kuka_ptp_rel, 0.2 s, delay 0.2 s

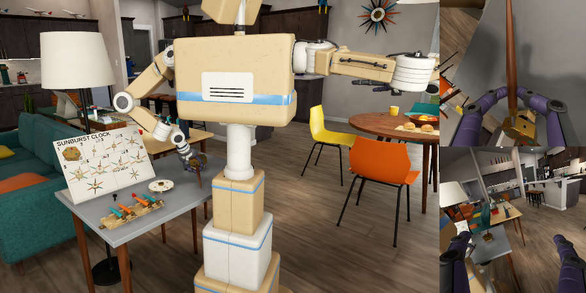R joints 105 123 -100 101 -56 70 144, 234 -453 494, 54 83 -14, 79 -56 -27, 126, tips 0 -74 146, 0 74 147. L joints -26 54 -69 119 41 -35 -16, 121 263 78, 46 -17 -87, -40 83 -38, 8, tips 0 12 145, 0 -13 146. Torso joints 698. Base. Camera -1069 -385 637, 87 38 -31, 40 -92 -2

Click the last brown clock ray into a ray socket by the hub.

R: PTP_REL {A1 -0.01, A2 -0.04, A3 -0.23, A4 -0.07, A5 0.09, A6 -0.01, A7 -0.15}
L: PTP_REL {A1 4.44, A2 -3.32, A3 1.71, A4 -2.87, A5 -3.33, A6 -0.48, A7 15.47}
L: GRIP(0.0)
SET_torso({t1 1.0})
